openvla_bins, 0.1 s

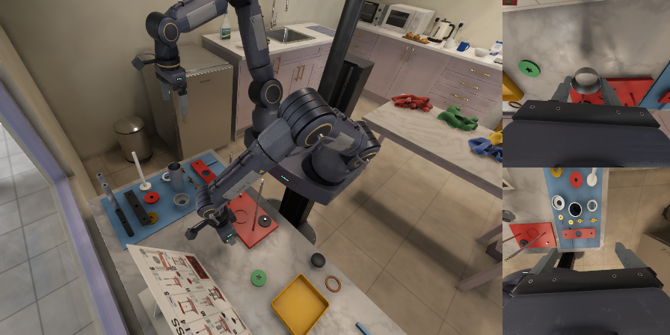R -259 -217 764, -9 71 70, -67 -56 48, 110. L -78 222 752, 13 61 78, -53 -62 57, 55. Base. Camera 762, 9 -71 -70

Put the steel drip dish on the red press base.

128 128 128 128 128 128 255 138 125 138 130 121 122 118 128 128 128
